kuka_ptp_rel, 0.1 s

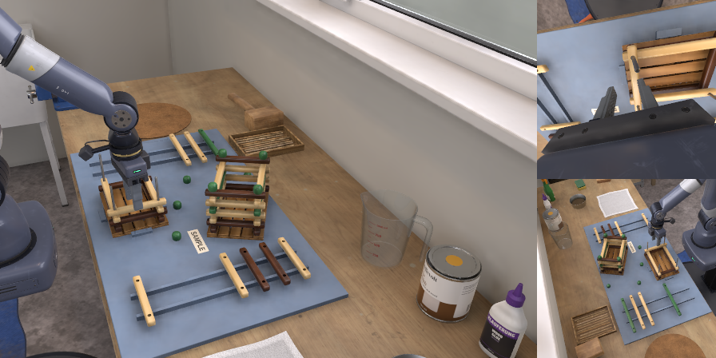R joints 7 14 115 0 50 -16, 371 -38 108, 1 0 -100, -15 99 0, 40. Torso joints 531. Base. Camera 237 -1071 794, 36 77 -53, 91 -41 2

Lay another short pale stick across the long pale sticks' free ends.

PTP_REL {A1 2.15, A2 -0.16, A3 -0.10, A4 -0.16, A5 0.26, A6 -6.04}
